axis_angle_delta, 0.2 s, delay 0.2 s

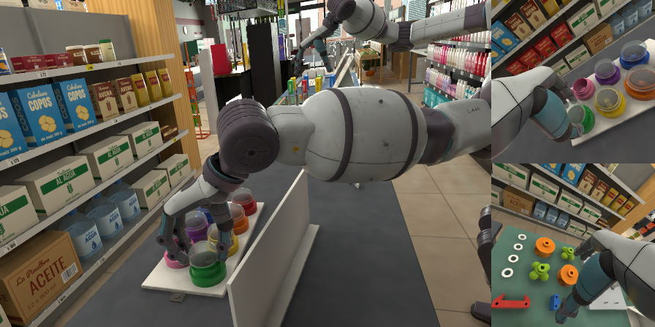R 764 59 271, 0 0 -100, 100 0 0, 119, tips 21 -14 152, 30 130 154, 6 130 155. L 556 1000 61, 0 0 -100, -94 -34 0, 46, tips 22 -24 153, 31 -91 154, 5 -91 154. Base. Camera 179 1320 402, 58 -73 -35, -80 -58 -12

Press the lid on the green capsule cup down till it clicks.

right position: 0.0 -0.1 0.1; thumb: 0.0 0.0 0.0
left position: 0.0 0.0 0.3; gripper: 3.2; thumb: 0.2 -2.8 -0.6; index: -0.1 1.8 -0.4; middle: 0.0 1.1 -0.3
base: 0.0 0.0 0.0
